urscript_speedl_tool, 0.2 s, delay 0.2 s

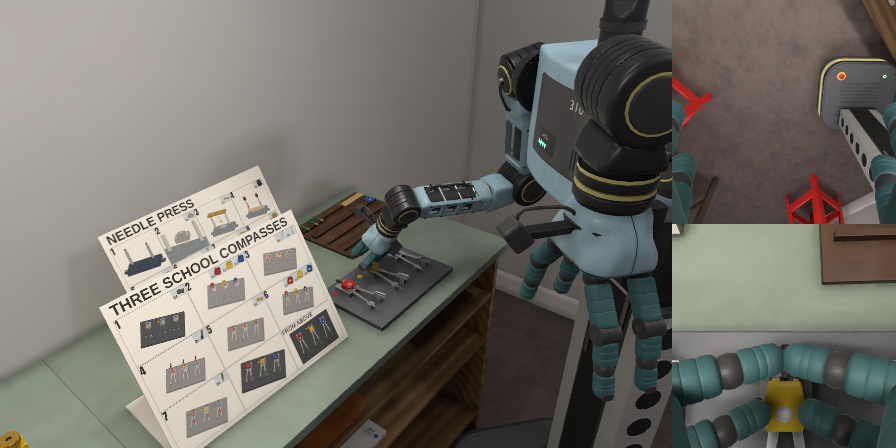R 37 769 1128, -37 87 33, 66 0 75, 0, tips 19 -7 108, 19 7 108, -19 15 110, -19 -15 110. L 208 346 386, 0 100 0, -17 0 99, 112, tips 19 66 131, 19 -66 131, -19 -66 131, -19 66 131. Base. Camera 814, -2 51 86, 100 5 0

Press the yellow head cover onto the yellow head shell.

speedl(in_tool([-0.005, 0.002, 0.010, 0.00, 0.00, 0.00]), a=5) # right
rq_move(255) # right
set_thumb([0.000, 0.000, 0.000]) # right
set_index([0.000, 0.000, 0.000]) # right
set_middle([0.000, 0.000, 0.000]) # right
set_ring([0.000, 0.000, 0.000]) # right
speedl(in_tool([0.000, 0.000, 0.000, 0.00, 0.00, 0.00]), a=5) # left
rq_move(0) # left
set_thumb([0.000, 0.000, 0.000]) # left
set_index([0.000, 0.000, 0.000]) # left
set_middle([0.000, 0.000, 0.000]) # left
set_ring([0.000, 0.000, 0.000]) # left
set_base([0.000, 0.000, 0.00])
